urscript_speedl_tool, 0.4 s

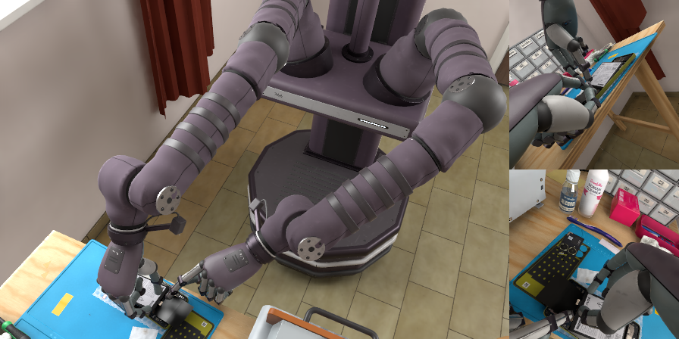R -190 794 337, 22 98 0, -44 10 -89, 9, tips 15 23 140, 15 60 141, 7 35 80, -9 32 70, -22 32 63. L -93 848 374, -36 92 -17, 82 39 42, 0, tips 34 -89 105, 29 -117 140, 5 -32 67, -8 -29 61, -21 -30 56. Camera 839, 0 77 63, 100 0 0

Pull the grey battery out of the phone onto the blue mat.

speedl(in_tool([0.000, 0.020, 0.009, 0.00, 0.00, 0.00]), a=5) # right
rq_move(230) # right
set_thumb([0.001, -0.015, -0.001]) # right
set_index([-0.002, 0.015, 0.002]) # right
set_middle([0.000, 0.000, 0.000]) # right
set_ring([0.000, 0.000, 0.000]) # right
set_little([0.000, 0.000, 0.000]) # right
speedl(in_tool([0.000, 0.000, 0.000, 0.00, 0.00, 0.00]), a=5) # left
rq_move(255) # left
set_thumb([0.000, 0.000, 0.000]) # left
set_index([0.000, 0.000, 0.000]) # left
set_middle([0.000, 0.000, 0.000]) # left
set_ring([0.000, 0.000, 0.000]) # left
set_little([0.000, 0.000, 0.000]) # left
